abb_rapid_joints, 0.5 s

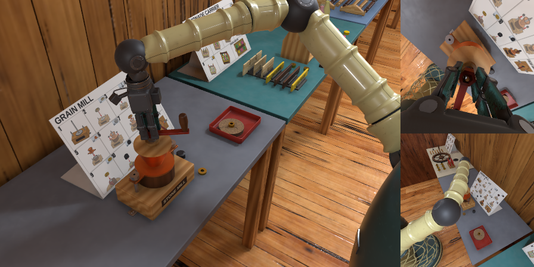R joints 127 26 58 83 -53 -88 28, 798 -105 254, -10 -3 -99, 29 -96 0, 30. Torso joints 557. Base. Camera 398 615 903, 25 -73 -63, -95 -33 0
MoveAbsJ [126.9,25.8,58.2,83.4,-52.5,-87.6,28.4], vmax, fine, tool0;
g_MoveTo 30.3;
Set_torso [556.9];
Set_base [0.0,0.0,0.0];

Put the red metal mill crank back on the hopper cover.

MoveAbsJ [128.0,28.2,58.4,88.2,-56.2,-81.7,31.2], vmax, fine, tool0;
g_MoveTo 0.0;
Set_torso [556.1];
